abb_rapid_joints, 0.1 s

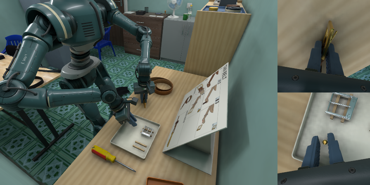R joints 34 62 -59 110 -131 51 23, 461 -263 31, 44 21 -87, 43 -90 0, 16. L joints 71 -6 -99 63 -105 77 13, 446 -87 20, 0 2 -100, -86 -51 -1, 10. Torso joints 435. Base. Camera 650 -655 568, -30 72 -63, 92 38 -1
T_ROB_R: MoveAbsJ [33.6,62.3,-59.4,109.8,-130.9,51.1,23.1], vmax, fine, tool0;
T_ROB_R: g_MoveTo 16.0;
T_ROB_L: MoveAbsJ [70.8,-5.7,-98.5,63.0,-104.6,76.9,12.6], vmax, fine, tool0;
T_ROB_L: g_MoveTo 10.4;
Set_torso [435.1];
Set_base [0.0,0.0,0.0];

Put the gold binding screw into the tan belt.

T_ROB_L: g_MoveTo 0.2;
